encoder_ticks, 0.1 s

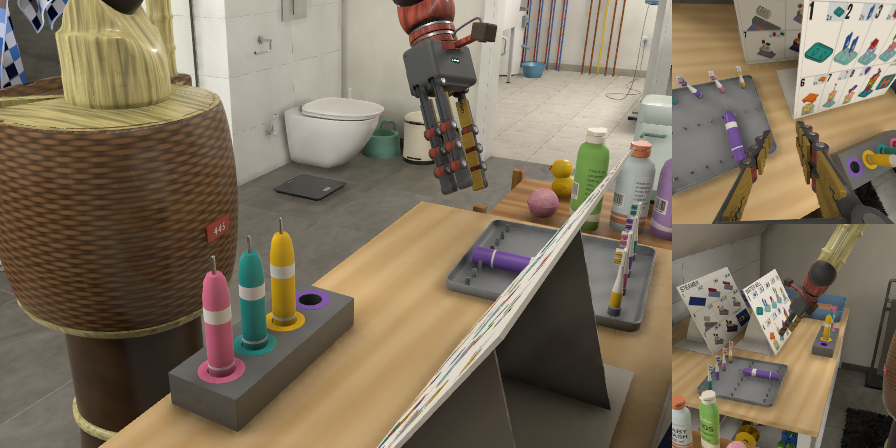R joints -17 11 35 107 -74 28 -77, 583 33 973, 40 -36 -85, -38 -90 21, 38. Torso joints 285. Base. Camera 783 -811 1262, -39 84 -39, 91 42 0
1860,2178,2443,3266,1206,2370,1177,38,285,0,0,2048

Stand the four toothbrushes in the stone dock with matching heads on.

1890,2298,2269,3281,1495,2323,820,38,285,0,0,2048
